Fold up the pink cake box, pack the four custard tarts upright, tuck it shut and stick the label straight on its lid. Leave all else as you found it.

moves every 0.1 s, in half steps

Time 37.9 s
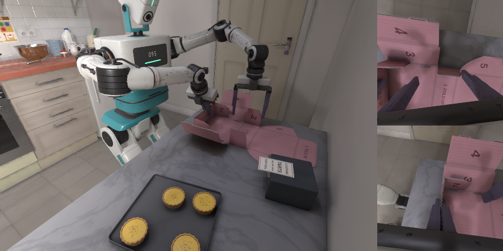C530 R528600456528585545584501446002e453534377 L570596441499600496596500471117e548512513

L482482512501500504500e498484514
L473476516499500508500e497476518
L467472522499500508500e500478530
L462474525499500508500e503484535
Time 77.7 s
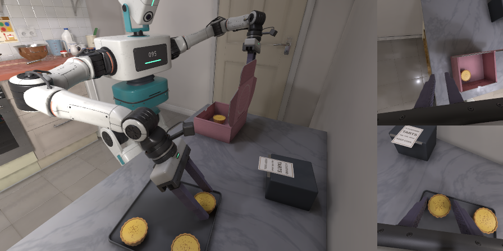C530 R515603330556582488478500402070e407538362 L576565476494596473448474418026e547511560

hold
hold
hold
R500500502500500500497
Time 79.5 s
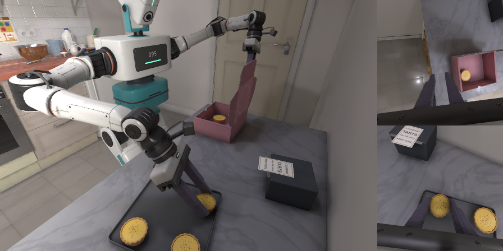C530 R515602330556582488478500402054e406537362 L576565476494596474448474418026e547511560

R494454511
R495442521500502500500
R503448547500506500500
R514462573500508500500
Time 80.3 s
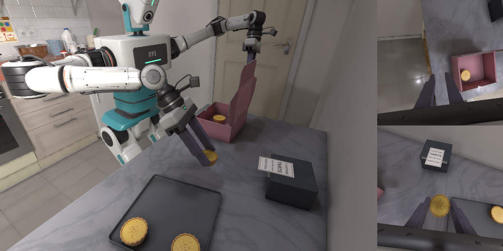C530 R519585358554582480467499406054e408528362 L576565476494596474448474418026e547511560

R522480614502514500500
R522482614502514500500
R520486616502514500500
R520488616500512500500e585470524
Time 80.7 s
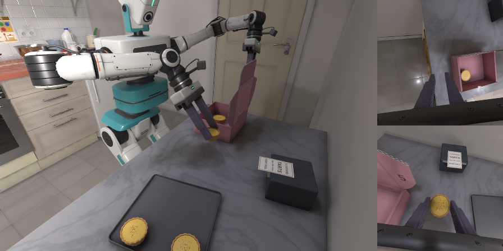C530 R524581384552582475457500410054e422524365 L576565476494596474448474418026e547511560

R520492616500512500500e592468533
R518496618502510500500
R518500618502508500500
R516504613502508500500
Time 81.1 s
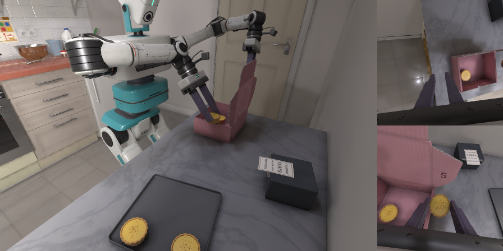C530 R528580410550582471450500413054e444518374 L576565476494596474448474418026e547511560

R516504603500506500500
R512504587500504500500
R508504560e544490543
R505502535502502498500
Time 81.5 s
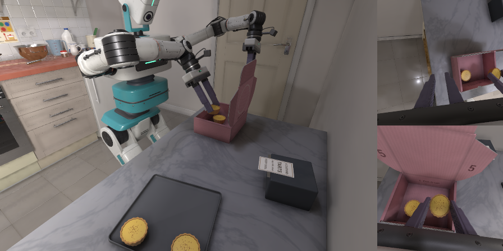C530 R530581429548582469447500415054e459516386 L576565476494596474448474418026e547511560

R502500516
R501500504500500500500
hold
hold
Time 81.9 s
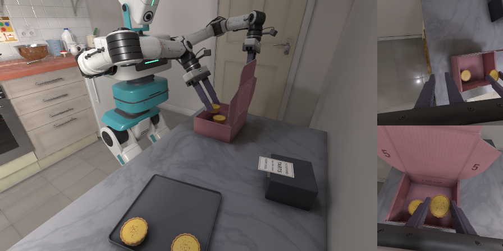C530 R531581431548582469446500416054e460516387 L576565476494596474448474418026e547511560

R500510500
R500524500
R500546500
R500562500
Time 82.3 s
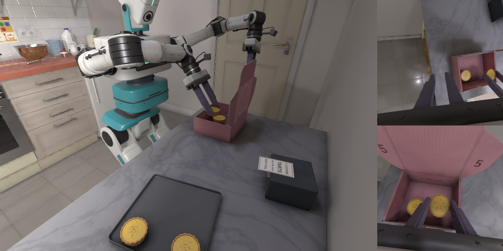C530 R531586431548582469446500416054e461519387 L576565476494596473448474418026e547511560

R498568500
R500562500
R500546500
R500530502
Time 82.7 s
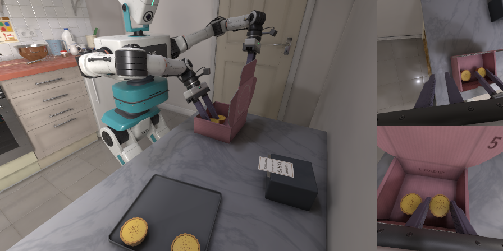C530 R531599431548582469446500416054e463526387 L576565476494596474448474418026e547511560

R500520500
R500514500
R500508500
hold
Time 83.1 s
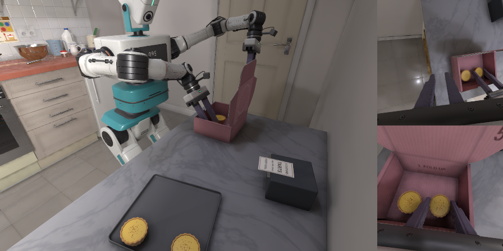C530 R531603431549582469446500416054e464529387 L576565476494596473448474418026e547511560

hold
R500500500500500500511
hold
hold
hold
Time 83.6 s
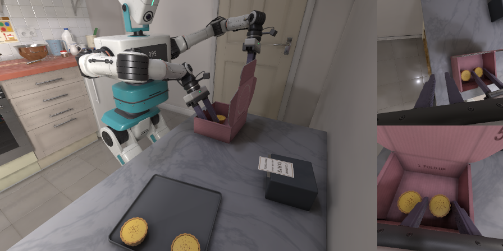C530 R531603431549582469446500416065e464529387 L576565476494596473448474418026e547511560

R498498500
R500486500
R500470498e496474501
R500444500
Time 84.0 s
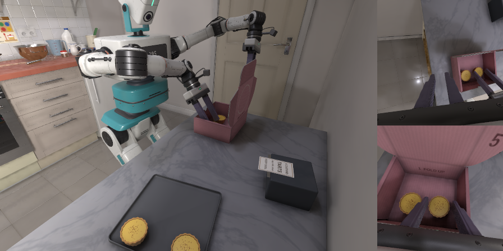C530 R531598431549582469446500416065e463526387 L576565476494596474448474418026e547511560

R500422500
R499420494
R497430481
R494454455500498500500
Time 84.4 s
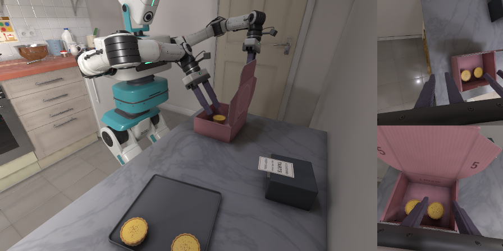C530 R530582428549582470447500415065e459518386 L576565476494596473448474418026e547511560

R490478428500496500500
R486490401500494500500
R482496384500494500500
R481500380500492500500e399514443
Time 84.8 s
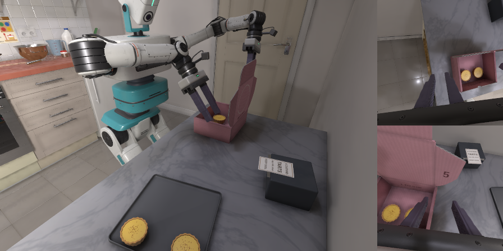C530 R527580405550582472451501413065e442519373 L576564476494596473448474418026e547511560

R479500380500492500500e401512456
R474502381500492500500
R471506381500492500500
R468508382498492500500
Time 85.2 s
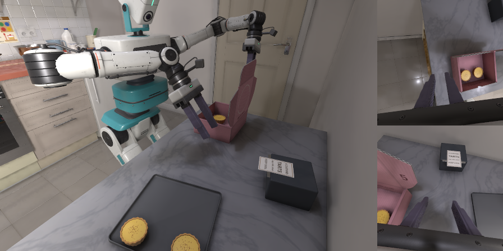C530 R521581379552582476456501410065e420523364 L576565476494596473448474418026e547511560

R468508382498492502500
R468508384500492502500e430516494
R468508382500490500500e442514498
R470510383498490500500e454516499
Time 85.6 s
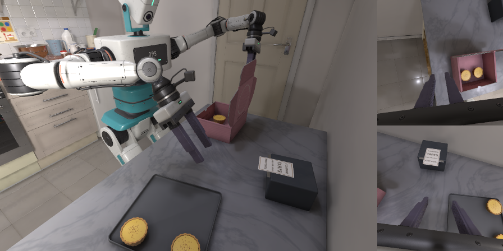C530 R514582352553582479463501407065e404528363 L576564476494596473448474418026e547511560

R470514383498490500500e464516501
R470518385500490500500e478514501
R472520383500490500500
R474522383498488500500
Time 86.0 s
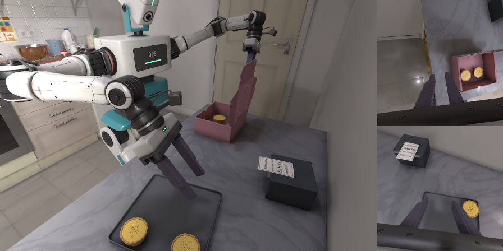C530 R508587327555582484470501405065e399531363 L576564476494596473448474418026e547511560

R474524387498488500500
R476522398498490500500
R480518412498492500500
R487512437
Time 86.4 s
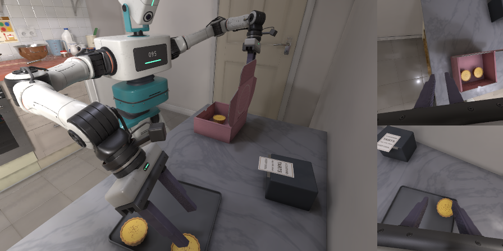C530 R503591306556582488477501403065e406535362 L576565476494596473448474418026e547511560

R491508462498498502500
R497502481
R499500494498500500500
R500500500
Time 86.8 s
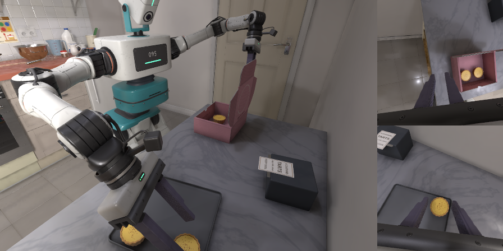C530 R502592302556582488478500402065e409536362 L576565476494596473448474418026e547511560

hold
R500502500500500500504
R502512498
R505524497
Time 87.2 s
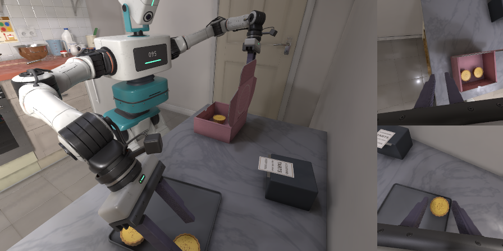C530 R502593302556582488478500402066e409537362 L576565476494596473448474418026e547511560

R507536495
R507542495
R502538498
R500528500
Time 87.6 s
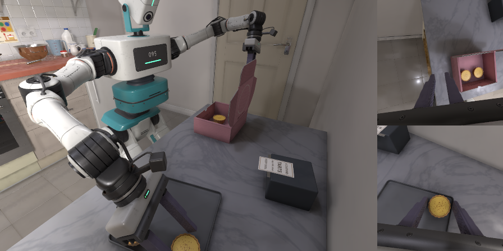C530 R503602302556582488478500402069e412540362 L576565476494596474448474418026e547511560

R500514500
hold
R500500500
hold
R500500500500500500497
R500500500500500500496
hold
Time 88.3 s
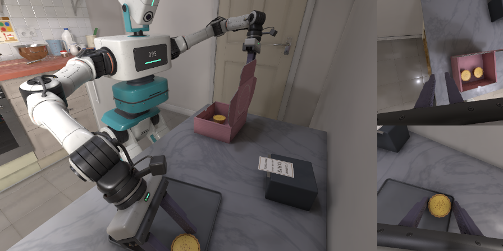C530 R503603302556582488478500402069e412541362 L576565476494596473448474418026e547511560

hold
hold
R500500500500500500497
hold
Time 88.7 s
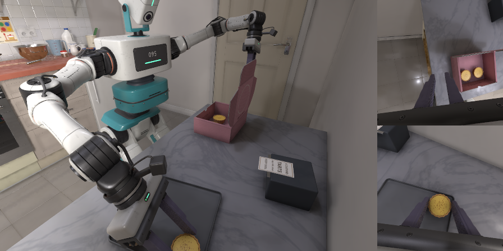C530 R503603302556582488478500402062e412541362 L576565476494596473448474418026e547511560

R500500500500500500497
hold
hold
hold
R500500500500500500497
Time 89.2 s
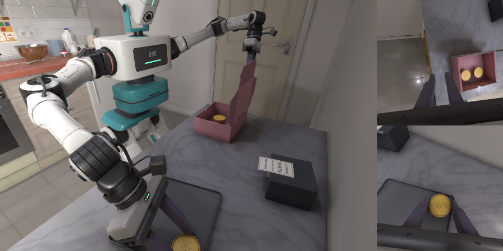C530 R503603302556582488478500402059e412541362 L576565476494596473448474418026e547511560

R500500500500500500496
hold
hold
hold
R498486500
